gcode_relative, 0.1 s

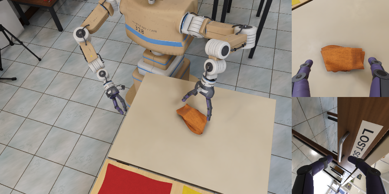R 546 78 697, 42 81 -42, -11 50 86, 35, tips 0 -26 146, 0 25 147. L 453 466 879, 38 -11 -92, -27 -96 0, 126, tips 0 75 146, 0 -74 147. Base. Camera 1071 687 1894, -45 -37 -81, -53 85 -9

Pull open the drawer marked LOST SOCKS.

T1 G91 G1 X2.4 Y4.1 Z-2.5 A0.0 B0.0 C0.0 S35.1
T2 G91 G1 X1.4 Y-1.0 Z-10.1
